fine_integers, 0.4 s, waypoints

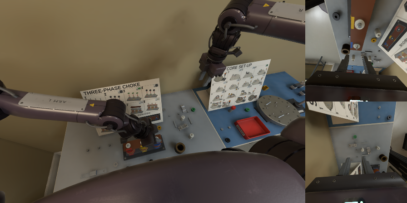R 456 -354 313, 0 0 -100, -100 0 0, 33. L 293 -81 167, 1 -50 -87, 100 1 0, 40. Base. Camera 127 -17 712, 55 -14 -82, -24 -97 0
45604,-35443,31279,-22238,22182,21,3340,29332,-8066,16729,19185,19306,-5128,4044,0,0,0

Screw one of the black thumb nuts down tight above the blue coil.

45515,-35527,31287,-22229,22177,21,3340,29260,-8136,16742,19185,19305,-5123,4044,-1242,-4006,225
